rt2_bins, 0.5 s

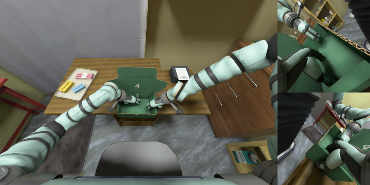R 366 -89 795, 0 -2 -100, 2 100 -2, 20, tips 13 25 103, 17 58 105, 3 58 105. L 411 44 774, 14 0 -99, -6 100 -1, 64, tips 11 -2 104, 17 -79 105, 4 -78 105. Base. Head 0 48. Camera 153 1 1317, 54 0 -84, 0 -100 0

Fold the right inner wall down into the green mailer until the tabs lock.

0 128 126 128 151 128 128 243 128 131 127 128 124 126 128 125 127 128 128 128 128 128 128 51 128 128 128 128 128 128 128 128 128 128 128 128 128 128
